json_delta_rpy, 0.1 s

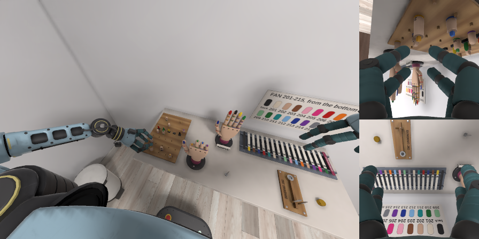R 419 -328 316, 0 0 -100, 0 100 0, 112, tips 19 -66 131, 19 66 131, -19 66 131, -19 -66 131. L 369 278 91, 35 -61 -71, 87 50 0, 25, tips 19 21 131, 19 -20 131, -19 -21 131, -19 21 131. Base. Camera 126 26 617, 63 22 -75, 33 -94 0

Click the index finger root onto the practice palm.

{"left": {"position": {"x": 1.0, "y": -2.6, "z": -7.4}, "rotation": {"roll": 0.2, "pitch": -0.5, "yaw": -0.6}}}
